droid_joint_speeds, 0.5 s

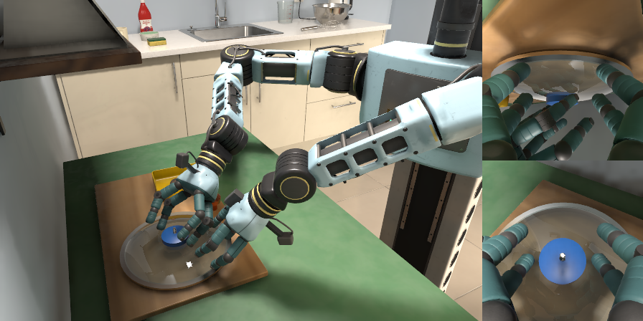R joints 96 61 -109 110 37 -40 158, 622 -228 69, 80 15 -57, 19 -98 0, 67, tips 19 -42 131, 19 42 131, -19 41 131, -19 -41 131. L joints 114 -9 -135 70 -39 19 83, 572 -157 48, 35 -55 -76, 84 54 0, 64, tips 18 41 131, 19 -40 131, -19 -42 131, -19 41 131. Torso joints 555. Base. Camera 884 266 512, -59 -65 -48, -73 68 -2

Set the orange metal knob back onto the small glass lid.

[0.19, 0.07, 0.03, 0.09, 0.33, -0.11, -0.32, 0.46, 0.000, 0.014, 0.000, 0.000, -0.011, 0.000, 0.000, -0.011, -0.001, 0.000, 0.013, 0.000, 0.00, 0.00, 0.00, 0.00, 0.00, 0.00, 0.00, 0.39, 0.000, 0.000, 0.000, 0.000, 0.000, 0.000, 0.000, 0.000, 0.000, 0.000, 0.000, 0.000, 0.000, 0.000, 0.000, 0.000]
